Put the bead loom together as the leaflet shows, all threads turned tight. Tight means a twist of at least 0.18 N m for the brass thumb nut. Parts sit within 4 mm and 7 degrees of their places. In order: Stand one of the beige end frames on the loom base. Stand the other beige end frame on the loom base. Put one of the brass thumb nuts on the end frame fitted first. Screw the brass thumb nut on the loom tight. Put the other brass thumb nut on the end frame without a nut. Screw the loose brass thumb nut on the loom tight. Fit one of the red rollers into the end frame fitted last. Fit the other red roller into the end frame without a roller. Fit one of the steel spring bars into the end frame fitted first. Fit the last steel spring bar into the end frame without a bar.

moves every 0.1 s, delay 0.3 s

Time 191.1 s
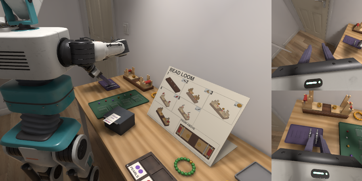C528 R445632534554577534553500415023e475555486 L337566552524571566594500466046e256528470

R504506503
hold
hold
R500500500500500500477
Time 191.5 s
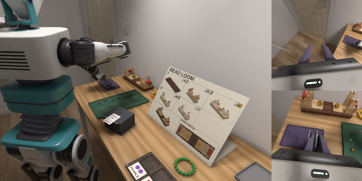C528 R449638536554577534554500416023e476557485 L337566552524571566594500466046e256528470

hold
hold
hold
hold
hold
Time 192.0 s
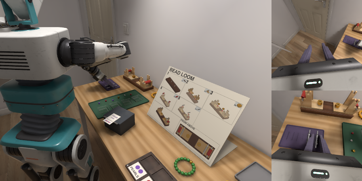C528 R450639537554577535554500416023e477558485 L337566552524571566594500466046e256528470

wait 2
R500496500
R501491500
R507484499
R514478498500500499500
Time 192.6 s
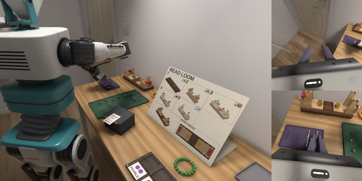C528 R450639537554577535554500416011e476558485 L337566552524571566594500466046e256528470

R523474498
R532472498501500499500
R541474497501500498500
R547477497e532480477
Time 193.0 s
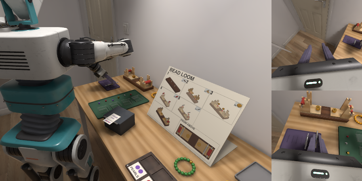C528 R454631536554577535554500416011e480554484 L337566552524571566594500466046e256528470

R550480497
R550481496
R551483495
R551484496
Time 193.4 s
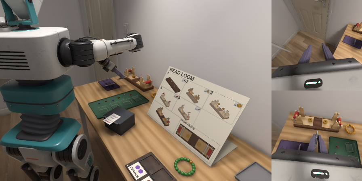C528 R473620536555575536554500416011e494546475 L337566552524571566594500466046e256528470

R549488496500500500500
R546493496499500501500e519493468
R539499497e513495476
R530503498
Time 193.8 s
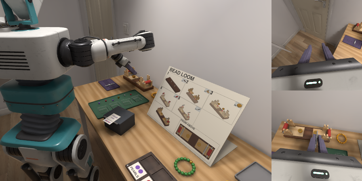C528 R495612534555575536554500416011e507541460 L337566552524571566594500466046e256528470

R519505499500500500500
R509505499
R504503500
hold
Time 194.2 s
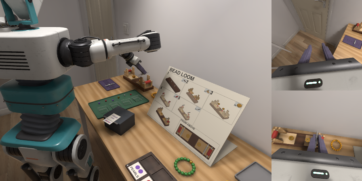C528 R511613533554577535555500416011e514540449 L337566552524571566594500466046e256528470

hold
hold
R499502499
R499505499
R499507499
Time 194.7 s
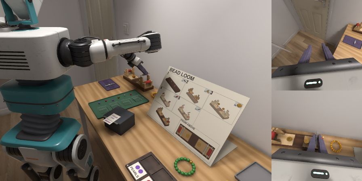C528 R512613533554576535555500416011e514540448 L337566552524571566594500466046e256528470

R500507499
R500507500500499500500
R500507500
R500506500
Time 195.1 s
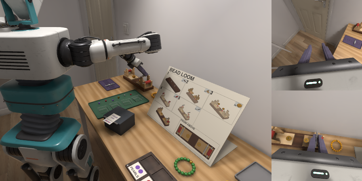C528 R512616532554577535555500416011e514541449 L337566552524571566594500466046e256528470

R499504500
hold
hold
R500501500500500501510
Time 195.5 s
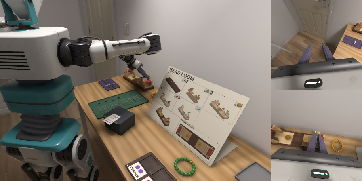C528 R512618532554576536555500417011e514542449 L337566552524571566594500466046e256528470

hold
hold
hold
R500498500
R500494500
